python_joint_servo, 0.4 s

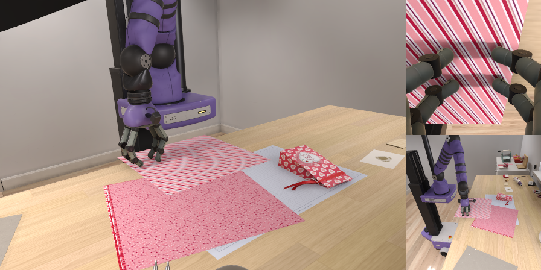R joints 14 33 -28 130 -142 -24 -165, 350 -224 775, 0 -1 -100, 3 -100 1, 36, tips 18 -26 146, 18 26 146, -18 28 147, -18 -24 146. Torso joints 475. Camera 1075 -548 1076, -78 55 -30, 59 81 -5
arm.servo_j([0.240, 0.583, -0.483, 2.273, -2.471, -0.413, -2.881])
arm.gripper.move(0.036)
arm.move_thumb(0.018, -0.026, 0.146)
arm.move_index(0.018, 0.026, 0.146)
arm.move_middle(-0.018, 0.028, 0.147)
arm.move_ring(-0.018, -0.024, 0.146)
torso.move(0.475)

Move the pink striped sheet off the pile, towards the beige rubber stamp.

arm.servo_j([0.028, 0.522, -0.408, 2.424, -2.420, -0.309, -2.768])
arm.gripper.move(0.037)
arm.move_thumb(0.018, -0.027, 0.147)
arm.move_index(0.018, 0.026, 0.147)
arm.move_middle(-0.018, 0.022, 0.147)
arm.move_ring(-0.018, -0.031, 0.148)
